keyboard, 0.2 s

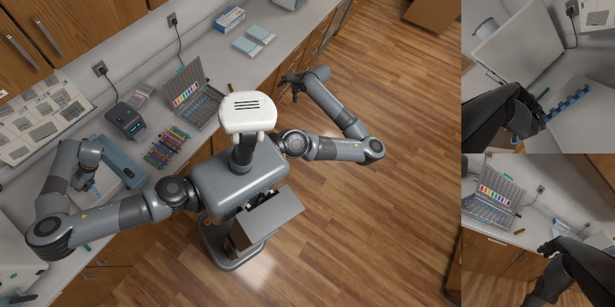R 323 873 778, 0 100 0, -52 0 85, 96, tips 17 -13 122, 29 106 123, 6 107 125, -18 107 121. L -555 945 310, 0 100 1, 74 0 67, 1, tips 16 -37 123, 24 -55 125, 6 -55 124, -14 -42 56. Base. Camera 1121, 4 90 44, 100 -4 0

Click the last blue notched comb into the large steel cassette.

L> d25 r23 w27 e3 x1
